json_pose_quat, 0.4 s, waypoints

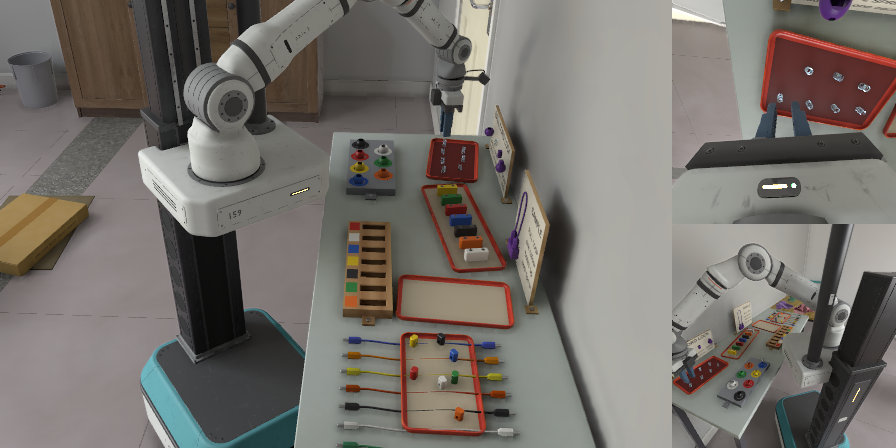R 49 652 56, 0 -1 -100, 88 -47 1, 21. Base. Camera 1222 -523 846, -68 47 -56, 57 82 0
{"arm": {"position": [0.049, 0.652, 0.056], "rotation": [0.005, 0.858, 0.514, -0.001], "gripper": 0.021}, "base": [0.000, 0.000, 0.000]}

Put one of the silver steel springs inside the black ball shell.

{"arm": {"position": [0.045, 0.659, 0.029], "rotation": [0.003, 0.858, 0.514, 0.001]}}
